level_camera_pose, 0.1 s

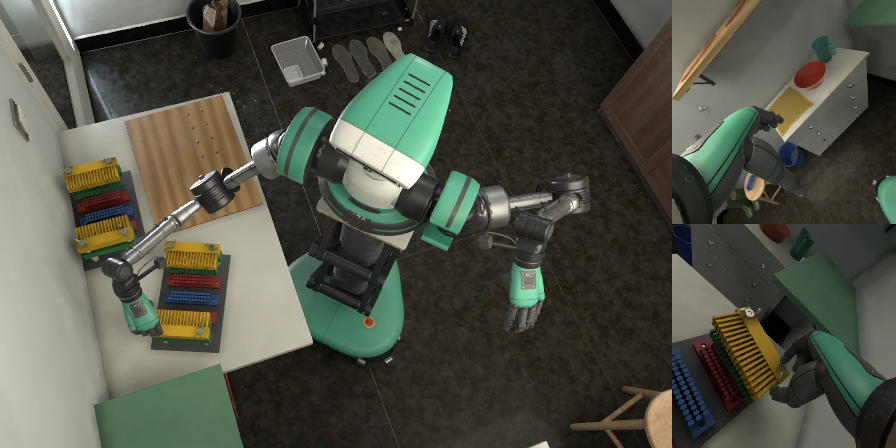R -384 1616 415, 1 100 1, 47 0 -88, 24, tips 15 18 124, 16 71 125, 7 44 74, -10 40 66, -21 39 59. L 481 1284 392, -1 100 -1, -7 1 100, 96, tips 15 12 123, 21 -106 124, 4 -106 125, -13 -107 122, -28 -104 102. Base. Camera 1766, 6 91 41, 100 -7 0
R404904354501600501547500412024t500500500i500500500m500500500r500500500l500500500 L620821348499600499493501600096t500500500i500500500m500500500r500500500l500500500 B500500500

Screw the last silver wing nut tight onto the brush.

R404905351500600500547500412027i499505501m500500499
